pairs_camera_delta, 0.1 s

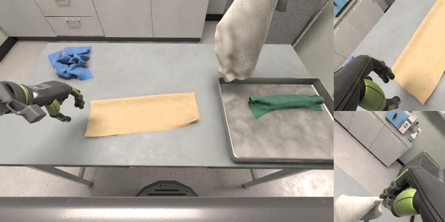R 251 -404 239, -1 50 86, -14 -86 50, 0, tips 15 42 124, 25 47 125, 6 44 124, -10 43 56, -22 41 51. L -282 1 485, 0 53 85, -36 79 -49, 35, tips 15 -22 124, 24 -72 126, 7 -72 125, -10 -40 66, -21 -39 60. Base. Head 0 58. Camera 1327, 0 -53 -85

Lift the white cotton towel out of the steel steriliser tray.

R: position x=-7 y=-22 z=+27 rotation rx=+0.3 ry=+0.1 rz=+0.0 thumb thumb_x=+3 thumb_y=+26 thumb_z=-13 index index_x=-6 index_y=-13 index_z=-6 middle middle_x=-2 middle_y=-11 middle_z=-7 ring ring_x=-1 ring_y=-1 ring_z=+0 little little_x=+0 little_y=+0 little_z=+0 | L: position x=+0 y=+0 z=+0 grip=-1 thumb thumb_x=+0 thumb_y=+0 thumb_z=+0 index index_x=+0 index_y=+0 index_z=+0 middle middle_x=+0 middle_y=+0 middle_z=+0 ring ring_x=+0 ring_y=+0 ring_z=+0 little little_x=+1 little_y=+0 little_z=-1 | base forward=+0 left=+0 turn_left=+0.0
